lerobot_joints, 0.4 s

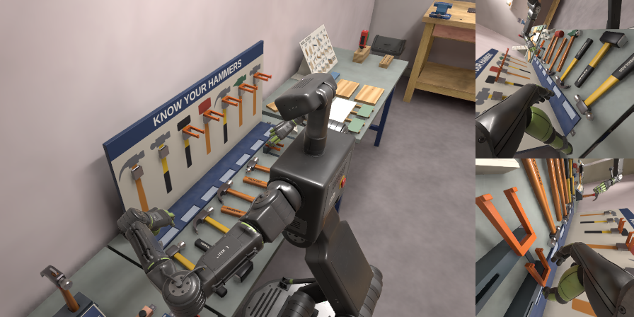R joints 2 52 18 62 101 -81 -142, 423 -543 74, 66 -1 -75, 1 100 0, 53, tips 15 12 124, 24 81 126, 6 81 126, -10 40 66, -22 39 59. L joints 49 76 -51 104 115 -66 -90, 427 309 204, 34 -6 -94, 17 98 0, 96, tips 15 12 123, 21 -106 124, 4 -106 125, -13 -107 122, -28 -104 102. Torso joints 446. Base. Camera -257 852 1186, 42 -66 -62, -85 -53 -2
{"right_j1.pos": 2.0, "right_j2.pos": 52.3, "right_j3.pos": 18.5, "right_j4.pos": 62.0, "right_j5.pos": 100.6, "right_j6.pos": -81.4, "right_j7.pos": -142.2, "right_grip.pos": 56, "right_thumb_x.pos": 14.9, "right_thumb_y.pos": 12.4, "right_thumb_z.pos": 124.4, "right_index_x.pos": 23.6, "right_index_y.pos": 80.9, "right_index_z.pos": 125.8, "right_middle_x.pos": 6.0, "right_middle_y.pos": 80.9, "right_middle_z.pos": 125.6, "right_ring_x.pos": -9.6, "right_ring_y.pos": 40.3, "right_ring_z.pos": 65.8, "right_little_x.pos": -21.6, "right_little_y.pos": 39.1, "right_little_z.pos": 59.2, "left_j1.pos": 48.9, "left_j2.pos": 76.4, "left_j3.pos": -51.5, "left_j4.pos": 103.8, "left_j5.pos": 115.3, "left_j6.pos": -65.5, "left_j7.pos": -90.3, "left_grip.pos": 100, "left_thumb_x.pos": 15.1, "left_thumb_y.pos": 12.0, "left_thumb_z.pos": 123.1, "left_index_x.pos": 21.1, "left_index_y.pos": -105.7, "left_index_z.pos": 124.2, "left_middle_x.pos": 4.0, "left_middle_y.pos": -106.2, "left_middle_z.pos": 125.3, "left_ring_x.pos": -12.5, "left_ring_y.pos": -106.9, "left_ring_z.pos": 121.6, "left_little_x.pos": -28.1, "left_little_y.pos": -104.4, "left_little_z.pos": 102.2, "t1.pos": 445.6, "forward.pos": 0.0, "left.pos": 0.0, "turn_left.pos": 0.0}

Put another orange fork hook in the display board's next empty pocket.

{"right_j1.pos": 3.3, "right_j2.pos": 50.8, "right_j3.pos": 17.1, "right_j4.pos": 58.2, "right_j5.pos": 100.0, "right_j6.pos": -81.6, "right_j7.pos": -146.2, "right_grip.pos": 55, "right_thumb_x.pos": 14.9, "right_thumb_y.pos": 12.2, "right_thumb_z.pos": 124.4, "right_index_x.pos": 23.6, "right_index_y.pos": 81.2, "right_index_z.pos": 125.8, "right_middle_x.pos": 6.0, "right_middle_y.pos": 80.8, "right_middle_z.pos": 125.6, "right_ring_x.pos": -9.7, "right_ring_y.pos": 40.4, "right_ring_z.pos": 65.6, "right_little_x.pos": -21.2, "right_little_y.pos": 39.1, "right_little_z.pos": 58.5, "left_j1.pos": 48.9, "left_j2.pos": 76.4, "left_j3.pos": -51.5, "left_j4.pos": 103.8, "left_j5.pos": 115.3, "left_j6.pos": -65.5, "left_j7.pos": -90.3, "left_grip.pos": 100, "left_thumb_x.pos": 15.1, "left_thumb_y.pos": 12.0, "left_thumb_z.pos": 123.1, "left_index_x.pos": 21.1, "left_index_y.pos": -105.6, "left_index_z.pos": 124.2, "left_middle_x.pos": 4.0, "left_middle_y.pos": -106.2, "left_middle_z.pos": 125.3, "left_ring_x.pos": -12.5, "left_ring_y.pos": -106.9, "left_ring_z.pos": 121.5, "left_little_x.pos": -28.1, "left_little_y.pos": -104.4, "left_little_z.pos": 102.2, "t1.pos": 445.5, "forward.pos": 0.0, "left.pos": -0.2, "turn_left.pos": 0.0}
